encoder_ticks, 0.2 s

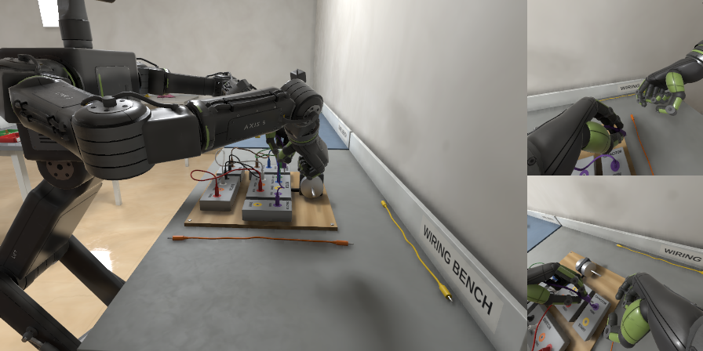R joints 79 38 -75 78 106 -65 35, 540 -78 180, -48 55 -69, 88 33 -35, 14, tips 17 27 107, 17 68 108, 6 43 74, -10 40 66, -21 39 60. L joints 81 40 -88 115 40 -54 103, 514 10 175, 9 -58 -81, -100 -5 -8, 0, tips 15 -40 124, 24 -58 126, 5 -52 124, -10 -42 56, -22 -42 51. Torso joints 414. Base. Camera 518 -798 407, -6 94 -33, 100 6 0
2945,2478,1196,2940,3255,1314,2450,14,17,27,107,17,68,108,6,43,74,-10,40,66,-21,39,60,2970,2501,1051,3356,2505,1435,3223,0,15,-40,124,24,-58,126,5,-52,124,-10,-42,56,-22,-42,51,414,0,0,2048

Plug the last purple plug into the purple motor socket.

2943,2506,1190,2938,3263,1328,2376,14,17,27,107,18,68,108,6,43,74,-10,40,66,-21,39,60,3029,2504,1010,3365,2556,1370,3168,0,17,-58,117,21,-47,122,5,-47,121,-10,-42,57,-21,-42,51,414,0,0,2048
